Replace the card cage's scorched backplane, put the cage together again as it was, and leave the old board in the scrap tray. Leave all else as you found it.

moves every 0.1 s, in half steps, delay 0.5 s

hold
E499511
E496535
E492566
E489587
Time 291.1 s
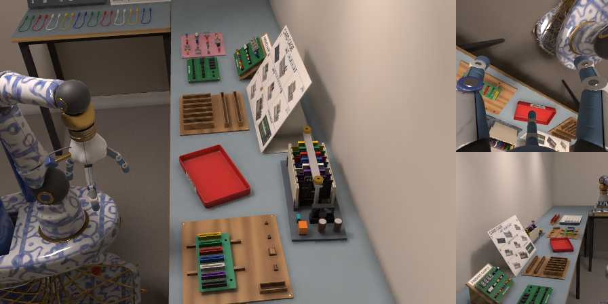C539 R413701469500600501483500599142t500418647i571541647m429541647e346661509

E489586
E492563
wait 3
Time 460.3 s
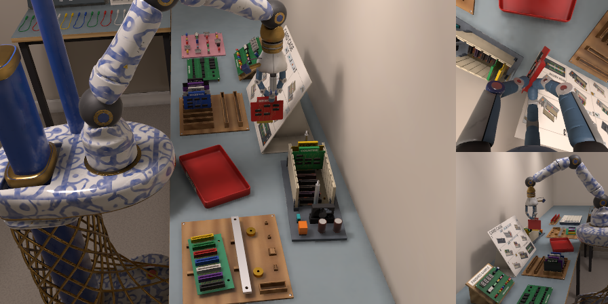C539 R524694559500600497496503600005t500486646i507506644m494506645e457601527

R421518579
R420522581498498502500
R420524581
R423528579500498502500m506493495
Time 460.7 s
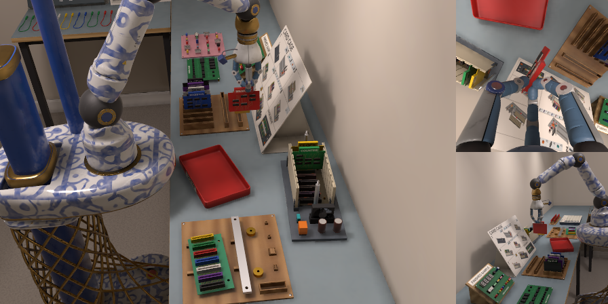C539 R507696577500600496495504600005t500486646i507506644m494506645e450599533

R423534577500498502500
R425542576500498502500m507494495
R429548572500498500500
R445556555500498500500e491528553
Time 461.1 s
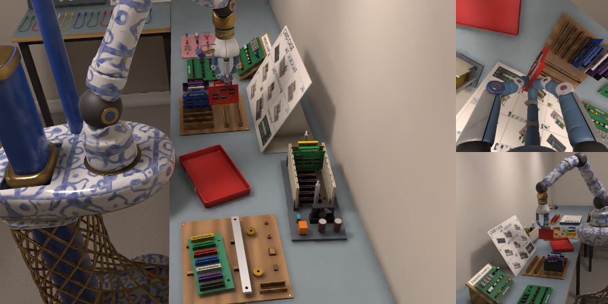C539 R491701594500600494493506600005t500486646i507506644m494506645e447600540

R463558537500498500500
R482548518
R493534505
R500516498
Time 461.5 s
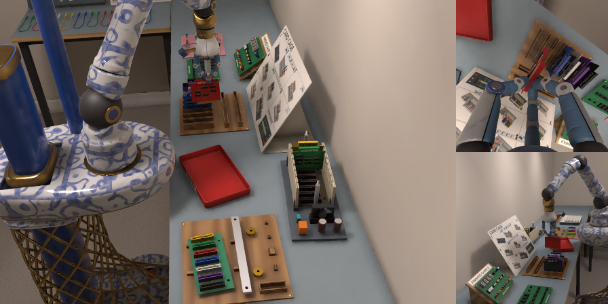C539 R475709610500600494492506599005t500486646i506506644m493505645e445605551

hold
hold
hold
R500502500
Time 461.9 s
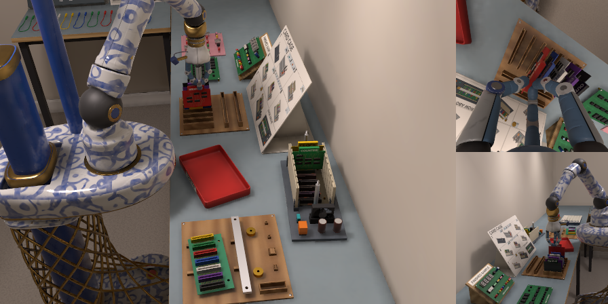C539 R470719615500600493491507599005t500486646i506506644m493505645e445610558

R500508500498500502500
R500510500496500502500
R502510500
R500510500498500500500
R500512498
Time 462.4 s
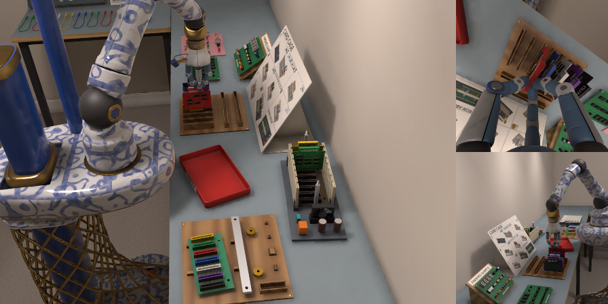C539 R470720615500600494491506599005t500486646i506506644m493505645e445610558

R500512500
R500510500
R500510500
R500512498
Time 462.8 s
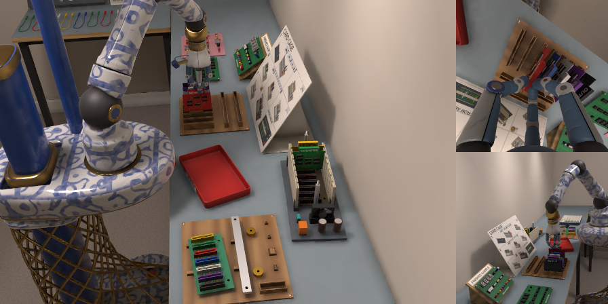C539 R470722615499600492491508599005t500486646i506506644m493505645e446612560

R500512498502500500500
R498510496
R498510498
R500508498502500500500
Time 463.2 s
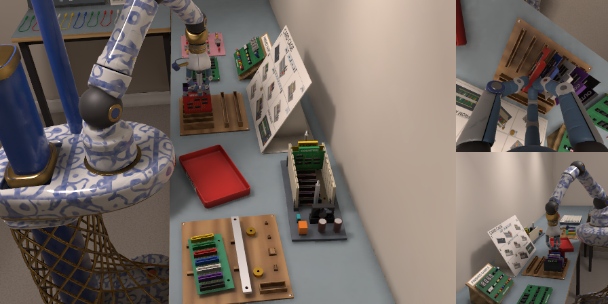C539 R470725615499600491491509599005t500486646i506506644m494505645e447613561

hold
hold
R500500500
hold
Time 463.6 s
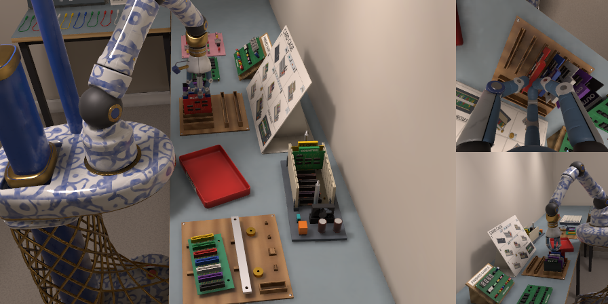C539 R470727614499600492491508599005t500486646i506506644m494505645e447614561

Rt500506497i496497497m504497497
Rt500501500i499499500m501499500
R500498500t500499500i501500500m499500500
Rt500499500i501500500m499500500
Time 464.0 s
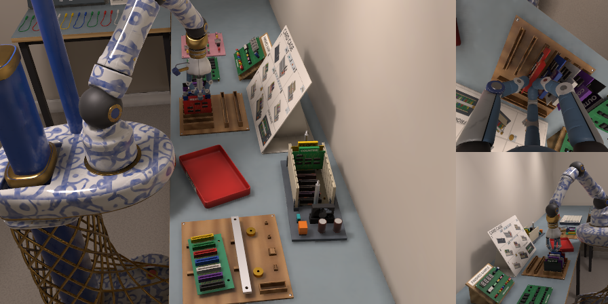C539 R470728614499600493491507599005t500486646i506506644m494505645e448614561

Rt500498499i502501499m498501499
Ri502501500m498501500
Ri502501500m498501500
Ri503501501m497501501
Ri504501501m496501501
R500492500i505501501m495501501
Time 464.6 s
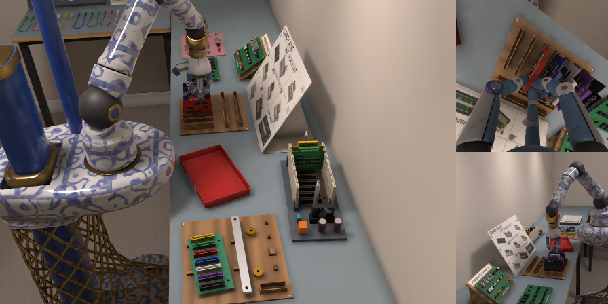C539 R470728614499600493491507599009t500483647i508507644m492507644e448614561

R500474500i504501501m496501501
R505456494i503501501
R518442482500502500500
R535440467
R555444449502502500500
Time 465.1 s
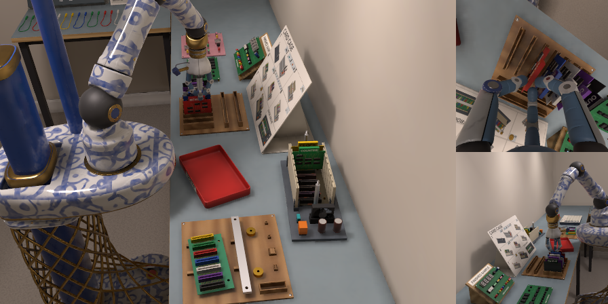C539 R470728614499600493491507599015t500483646i512508645m487508646e448613561

R568452436502502500500
R575460428
R579468427500502500500
R579474425
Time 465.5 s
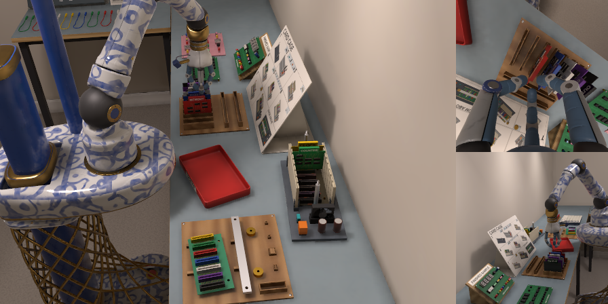C539 R474717611499600493492507599019t500483646i515509646m485509646e447608555

R581478425500502498500
R581482425502502498500
R579486425
R581488423500502500500
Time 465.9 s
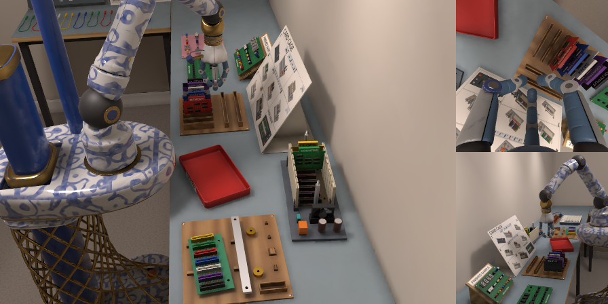C539 R489708597499600495493505600019t500483646i515509646m485509646e449603544

R581490423500502500500
R581494423502502500500
R581496423502502498500
R581498423500502498500
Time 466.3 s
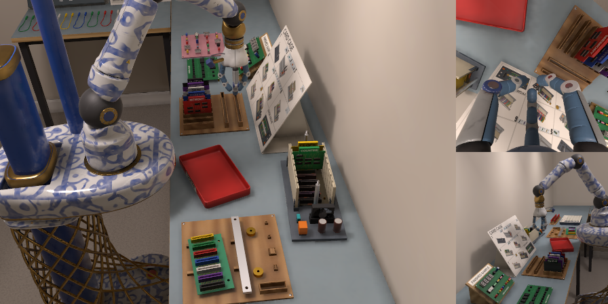C539 R505704581499600496494504600019t500483646i515509646m485509646e453602536

R581500423500502498500
R581504423
R581508423502502498500
R579512425502504498500
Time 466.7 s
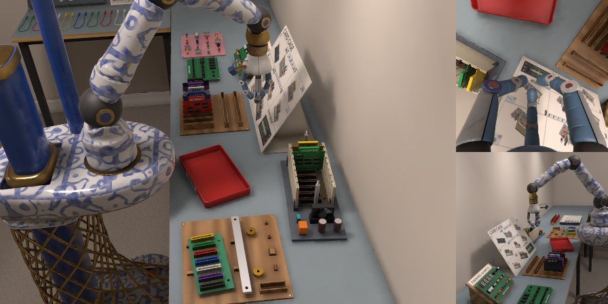C539 R522703565499600497496503600019t500483646i515509646m485509646e460604530

R579520425
R577528427502502498500
R568538436502502498500
R550548452
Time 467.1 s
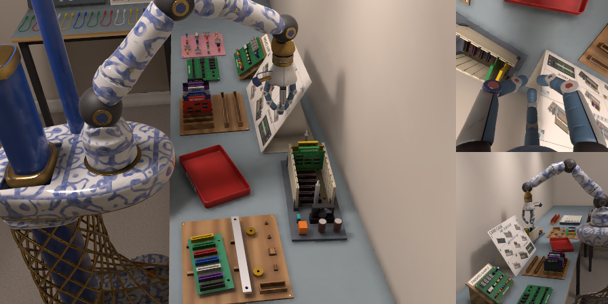C539 R539704549499600498497502600019t500483646i515509646m485509646e470610524

R531550473500502498500
R513536489
R502520496
R498508500
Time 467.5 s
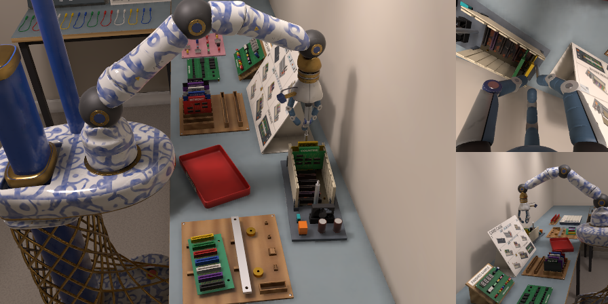C539 R555709533499600500499500600019t500483646i515509646m485509646e480621518

hold
hold
hold
hold
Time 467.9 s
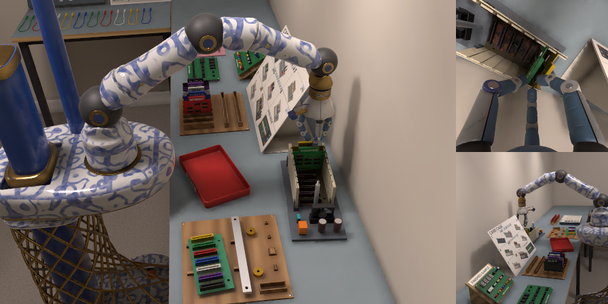C539 R559717530499600500499500600019t500483646i515509646m485509646e484626517

R500512502
R500524502t500502501i499499501m501499501
R500530500t500504501i497498501m503498501
R500526500502500500500t500505500i496498500m504498500
R498516500t500505500i495497500m505497500
Rt500504498i496497497m504497497
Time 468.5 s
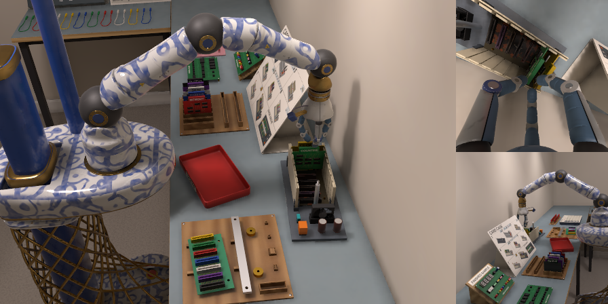C539 R559717530500600500500500600019t500483646i515509646m485509646e485626517

R500502500t500507496i492494495m508494495
Rt500510494i489492493m511492493
R500496500i491493494m509493494
R500472500t500510495i494493496m506493496
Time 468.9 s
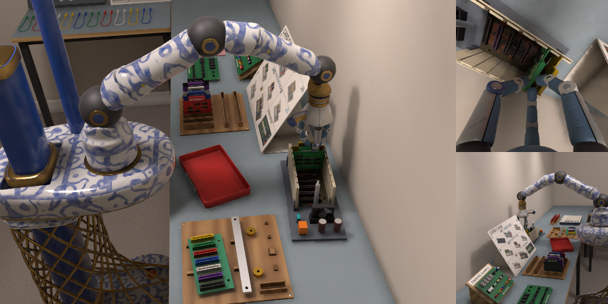C539 R559723530499600500500500600013t500486647i512508647m488508647e486628517

R500444500i496493496m505493496
R500414500
R498398502e475464508
R487398511498498500500m504492496e469460511
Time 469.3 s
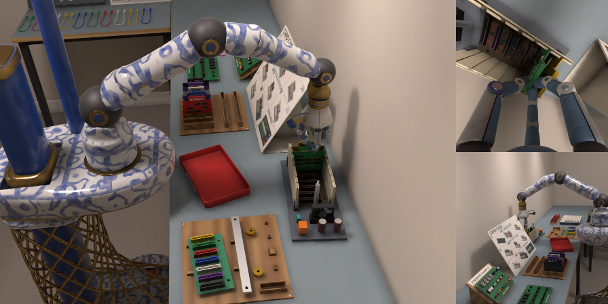C539 R559724530499600500500500600006t500487646i507506645m493506645e486628517

R471412528e463456513
R448434547i497492497
R426454564498498502500i493494495m507494495
R415472575
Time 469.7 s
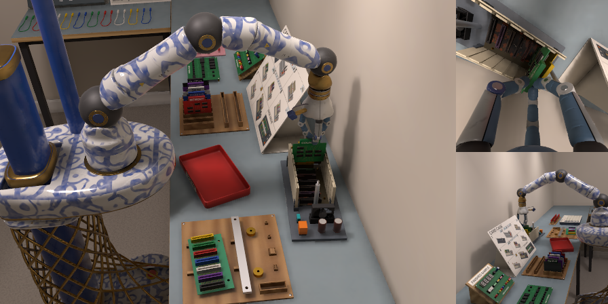C539 R559711530500600501500499600005t500487646i507506645m493506645e482622517

R411486576498498502500
R411496578498498502500
R411502578498496502500
R411508576
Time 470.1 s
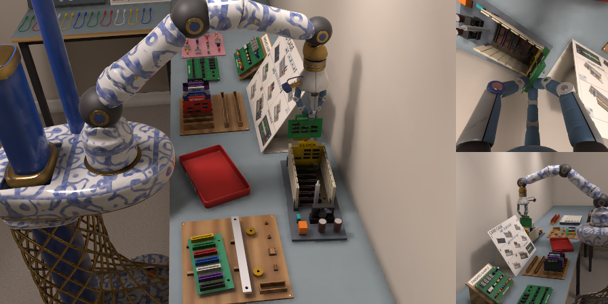C539 R551694537500600500499500600005t500487646i507506644m493506645e472612520

R411512576498498502500
R411514576
R413518576498498502500
R413522575
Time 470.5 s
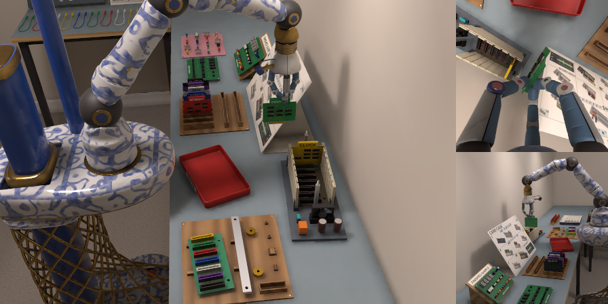C539 R532692553500600498497502600005t500487646i507506644m493506644e460603525

R413524575500498500500
R413526575500498500500
R415530575498496502500
R415534575
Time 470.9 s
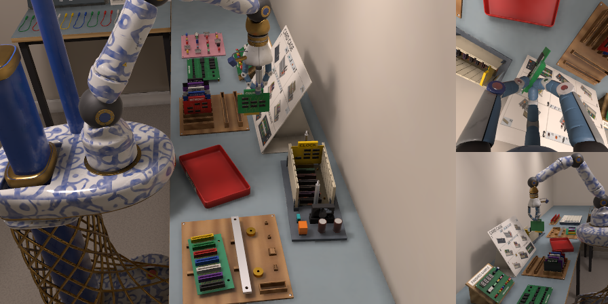C539 R514694569500600496496504600005t500487646i507506644m493506644e452599530

R417538573
R417544569500498500500
R422550565i494493496m506493496
R439554553498498502500
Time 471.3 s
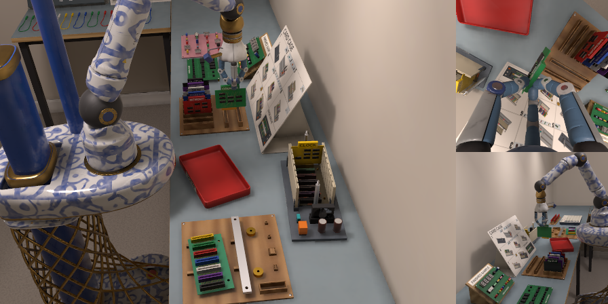C539 R496700585500600495494505600005t500487646i507506644m493506644e447599537

R457554536498498502500
R478544518
R493532505
R500516500
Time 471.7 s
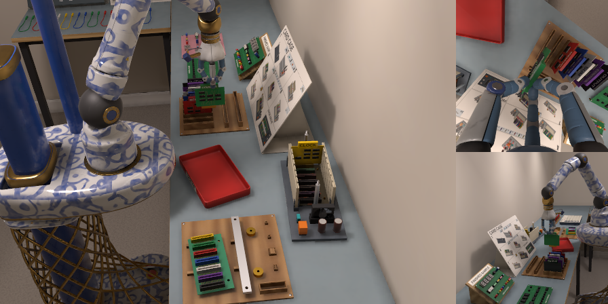C539 R479709600500600494492506599005t500487646i507506644m493506644e445602546

hold
hold
hold
hold
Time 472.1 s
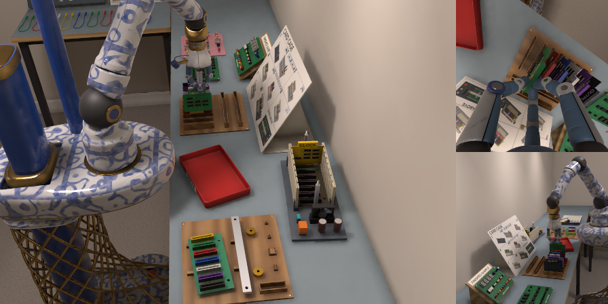C539 R471719607499600492491508599005t500487646i507506644m493506644e447607553

R498504500
R498508500
R498512498498498500500
R498512498m505492495
R498510500
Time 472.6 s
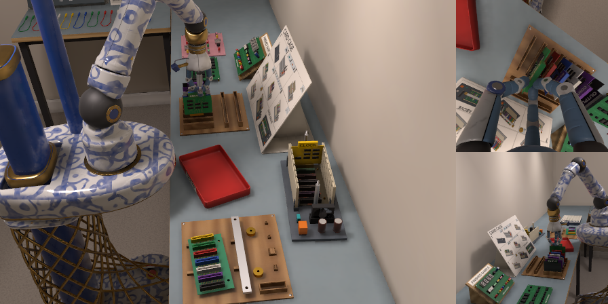C539 R471720607499600493491507599005t500487646i507506644m493506644e447607553

R500510500500500502500i493494495m507494495
R500512500
R500512500
R500510498
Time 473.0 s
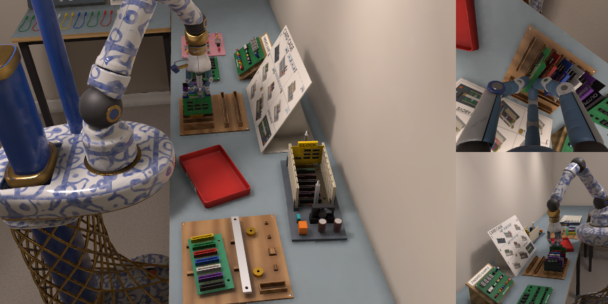C539 R471722607499600492490508599005t500487646i507506644m493506644e447608554

R500510498502500500500
R500512498
R500512498502500500500
R500510498
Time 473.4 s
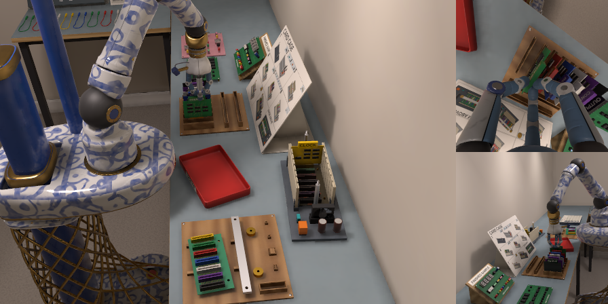C539 R471725607499600491490508599005t500487646i507506644m493506644e448609555

R500504498502500500500
hold
hold
hold
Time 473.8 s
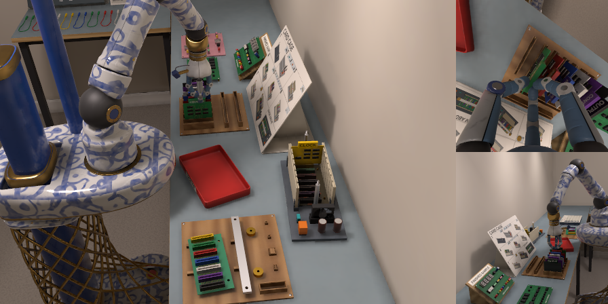C539 R471727606498600492490508599005t500487646i506506644m493506644e449610556

Rt500505498i497497498m503497498
Rt500499500i499500500m501500500
Ri501500500m499500500
Rt500499500i501501500m498501500
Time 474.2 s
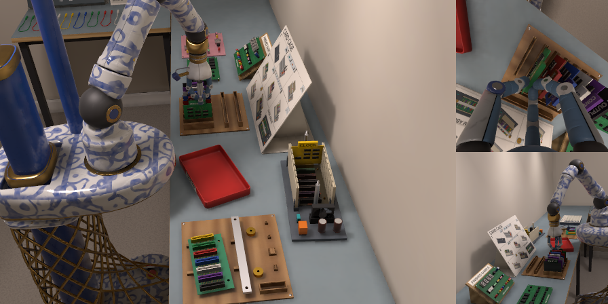C539 R471728606498600493490506599006t500487647i507507644m493507644e449610556

Rt500499500i502501500
Ri502501500m498501500
Rt500499499
Ri502500500m498500500
R500498500t500499500i503500501m497500501
R500486500t500498500i505501501m495501501
R500468500i504501502m496501502
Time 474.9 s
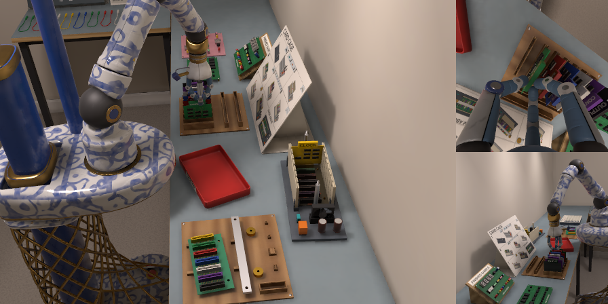C539 R471728606498600493490506599011t500484647i509508645m491508645e449610556

R511452491t500499500i503501501m497501501
R526446480500502498500i502500501
R548446462
R567448448502502500500m499500500
R580452437502502500500
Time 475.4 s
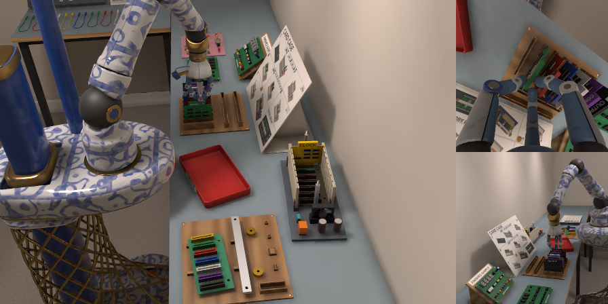C539 R471725606498600493490506599017t500482646i513509646m486509646e448609554

R584458433
R584464433500502500500
R586468431502504500500
R588472432
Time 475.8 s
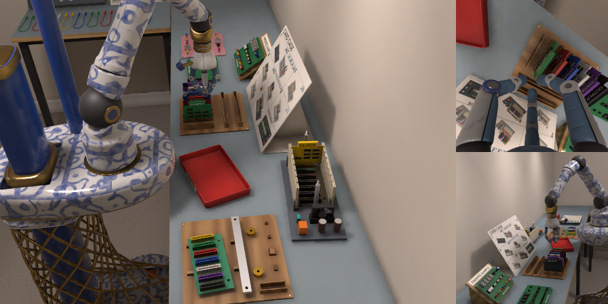C539 R480714599499600494491505599019t500482646i515509647m485509646e448603546

R588474432500502498500
R588478432500502498500e522506480
R589482430
R589486430500502498500
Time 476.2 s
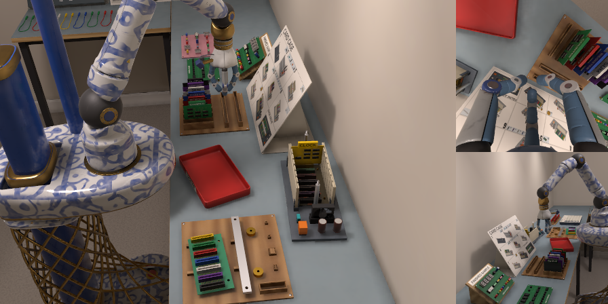C539 R497706585499600496493504600020t500482646i515509647m485509646e452601537

R589488428502504498500
R589492430
R591496428502502498500
R591502428
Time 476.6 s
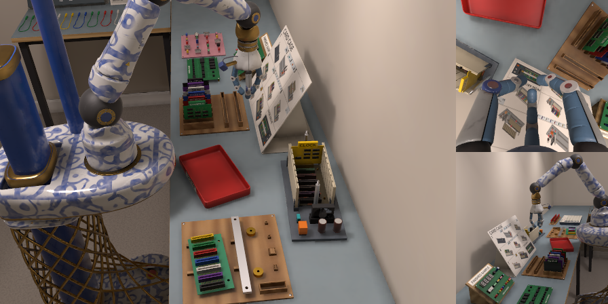C539 R516701571499600497495503600020t500482646i515509647m485509646e457602531

R589508428500502498500
R586522433502504498500
R584536435502504498500
R567552446
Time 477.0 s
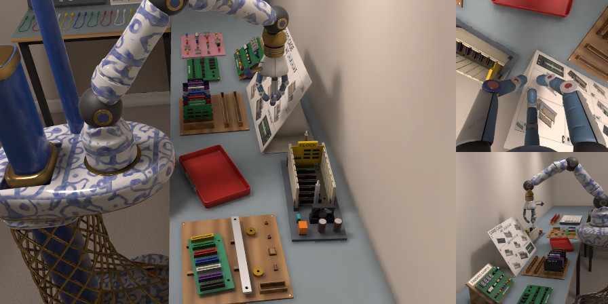C539 R534699556499600498496502600020t500482646i515509647m485509646e466607526

R545566464500502498500
R524564482
R509550495
R500530500
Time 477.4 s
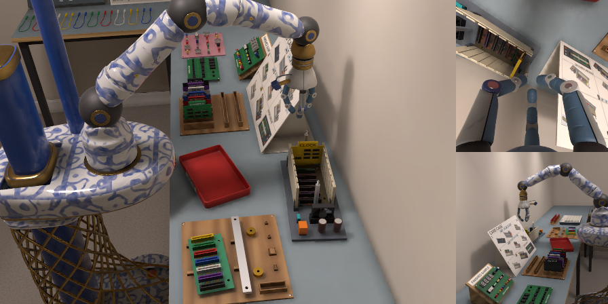C539 R552703541499600499498501600020t500482646i515509647m485509646e478618521

R498512502500500498500
hold
hold
R500512500
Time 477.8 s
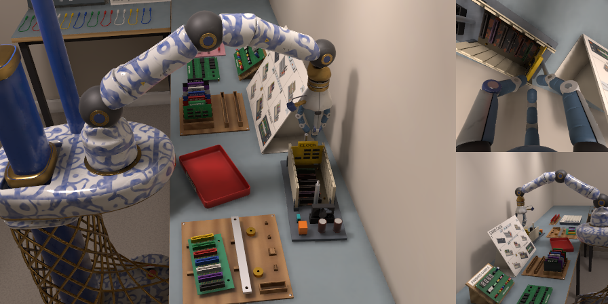C539 R559716536499600500499500600020t500482646i515509647m485509646e484627520

R500524500t500502500i498499500m502499500
R500530500502500500500t500504500i496497500m504498500
R500526500t500504500i496497500
R500516500t500504500i496497500m504498500
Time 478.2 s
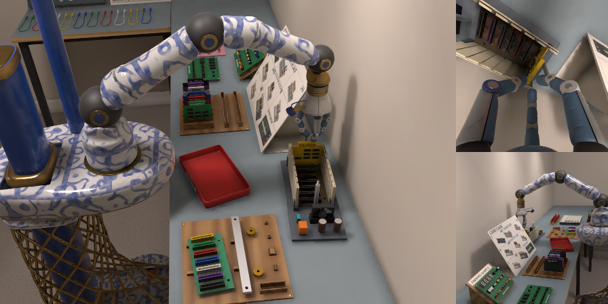C539 R559717536500600500499500600020t500482646i515509647m485509646e484627520

Rt500500499i499499499m500499500
Rt500503498i495497497m504497498
Rt500507496i491494494m508495495
R500496500t500510496i489493493m511493493
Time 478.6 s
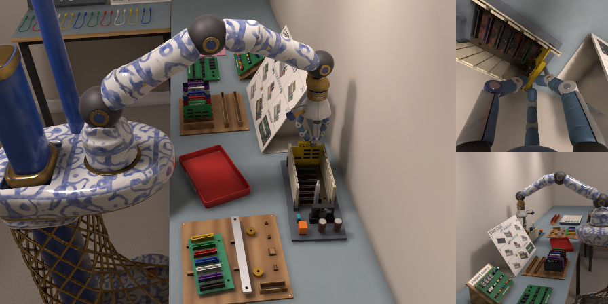C539 R559723536500600500499500600013t500485646i512507647m487508646e486629519

R500472500i492493495m508494495
R500444500i495493496m505494496
R500414500t500509496
R498398502m504494497
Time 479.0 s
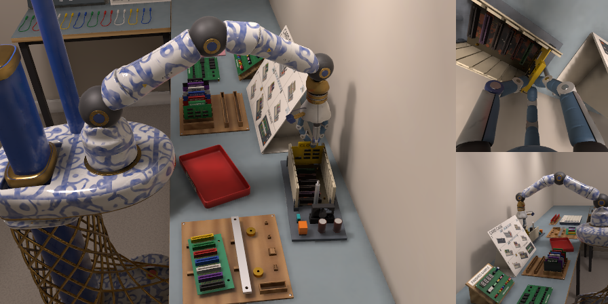C539 R559723536500600500499500600008t500486646i509506645m491506645e486629519

R487400509
R472414520498500502500
R448436538498498502500i496492497m504494497
R427454552498498502500
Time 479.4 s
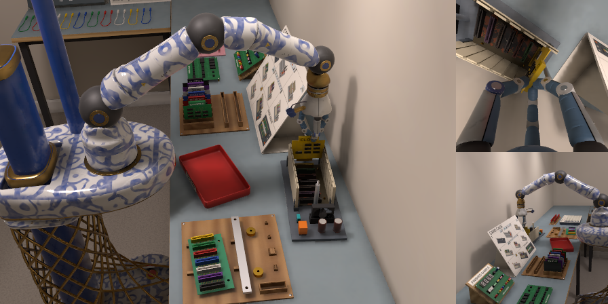C539 R559713536501600500499500600005t500487646i507506644m493506644e484625519

R414470561498498502500t500508496i493494495m507495496
R412484562498498502500
R410496564498498502500
R408502564498498502500
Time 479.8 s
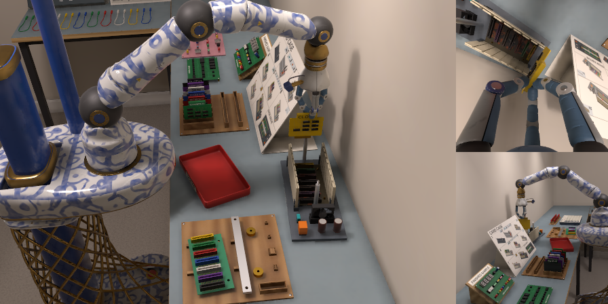C539 R553695541500600500499500600005t500486646i507506644m493506644e476616520

R410506564498498502500
R410510562498498502500
R412516562498498502500
R412518562498498502500
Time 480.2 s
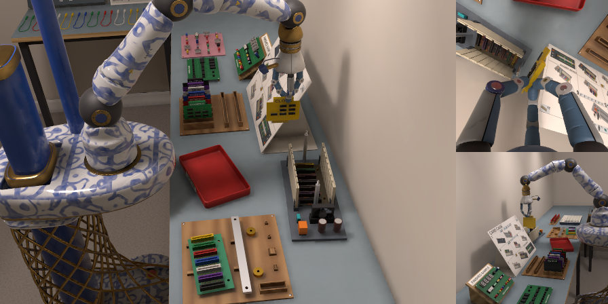C539 R535692553500600498497502600005t500486646i506506644m493506644e464605524

R412522562
R412524562500498502500
R412528560500496502500
R414530561498496502500
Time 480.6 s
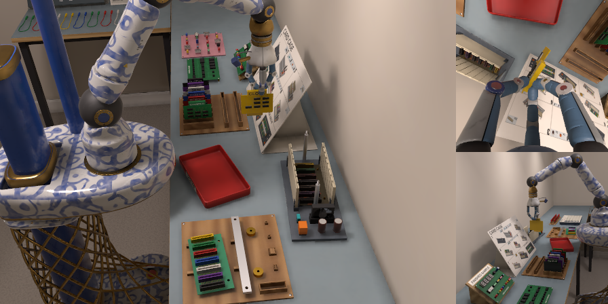C539 R516694567500600496496504600005t500486646i506506644m493506644e454600528

R414534561
R416538559
R419544557500498500500
R425550551498498502500
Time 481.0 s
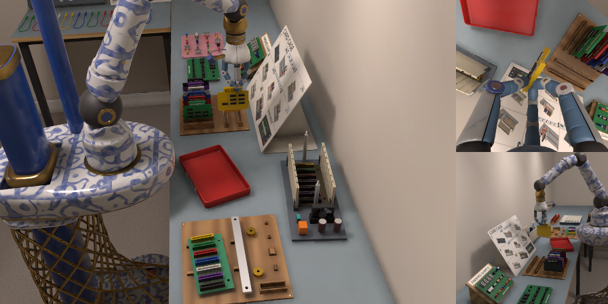C539 R498699580500600495494505600005t500486646i506506644m493506644e448598532

R440554541498498502500
R459552528
R479542514500498500500
R491532505
